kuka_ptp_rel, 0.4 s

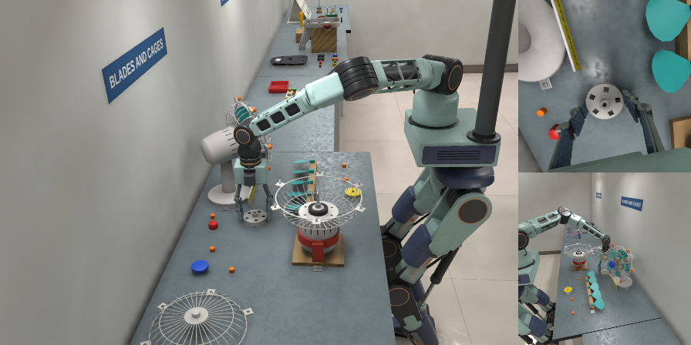R joints -48 75 -54 80 65 58 71, 584 170 24, 0 -1 -100, -100 1 0, 75. Torso joints 369. Base. Camera 376 1495 863, 12 -88 -46, -99 -11 -6

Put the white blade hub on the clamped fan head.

PTP_REL {A1 -0.58, A2 -1.87, A3 -0.71, A4 1.00, A5 -1.20, A6 0.91, A7 0.21}
GRIP(65.3)
